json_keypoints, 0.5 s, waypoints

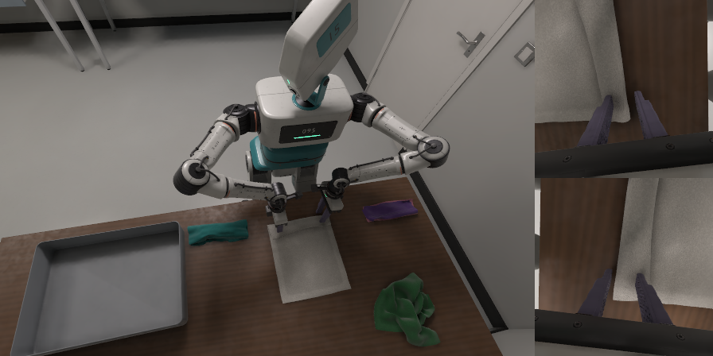R 344 -116 828, 8 10 -99, 100 1 9, 42. L 334 79 823, 15 -10 -98, -99 -1 -15, 38. Base. Camera 718 -305 1888, -49 15 -86, 19 98 6
{"right": {"points": [334.0, -128.2, 946.8, 313.4, -116.0, 825.2, 374.7, -115.7, 830.5]}, "left": {"points": [316.1, 91.1, 941.5, 305.3, 79.2, 819.1, 362.6, 79.5, 827.8]}, "base": [0.0, 0.0, 0.000]}

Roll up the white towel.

{"right": {"points": [333.1, -128.3, 941.0, 319.6, -116.0, 819.8, 368.9, -115.7, 824.5]}, "left": {"points": [314.5, 90.8, 935.1, 310.2, 78.8, 813.4, 357.6, 79.1, 821.2]}}
